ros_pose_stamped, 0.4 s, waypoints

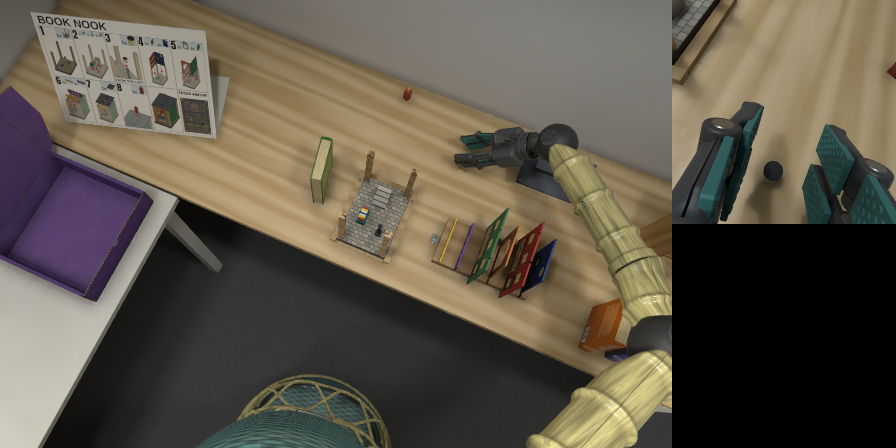R 891 -191 89, 5 71 -71, 100 -8 -1, 40. Base. Camera 251 -23 1332, 28 8 -96, 27 -96 0
pose: {position: {x: 0.8906, y: -0.1913, z: 0.0890}, orientation: {x: -0.681, y: -0.624, z: -0.280, w: 0.262}}
gripper: {position: 0.0404}
base: {forward: 0.0000, left: 0.0000, turn_left: 0.000}

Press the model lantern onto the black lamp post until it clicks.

pose: {position: {x: 0.8948, y: -0.2062, z: 0.0628}, orientation: {x: -0.626, y: -0.671, z: -0.271, w: 0.289}}
base: {forward: -0.0001, left: 0.0000, turn_left: 0.000}
